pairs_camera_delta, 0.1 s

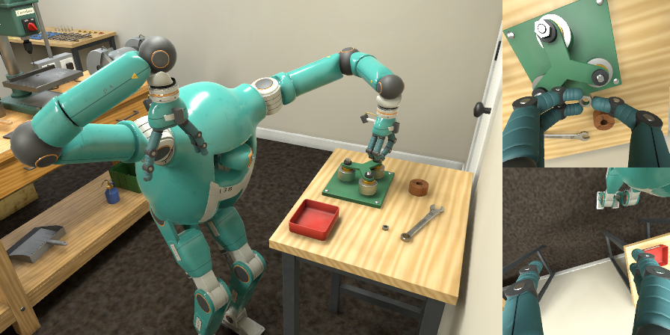R -168 -15 903, 6 86 50, 68 -40 62, 126, tips 0 -75 146, 12 74 147, -12 74 147. L 411 -30 1285, 4 86 51, 75 -37 56, 10, tips 0 15 129, 12 -12 131, -12 -11 131. Base. Camera 1591, -5 -86 -50

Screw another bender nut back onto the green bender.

R: position x=+0 y=+0 z=+0 | L: position x=-2 y=-10 z=+15 rotation rx=-0.7 ry=-19.4 rz=-11.4 grip=-10 thumb thumb_x=+0 thumb_y=-5 thumb_z=-3 index index_x=+0 index_y=+5 index_z=-3 middle middle_x=+0 middle_y=+6 middle_z=-4
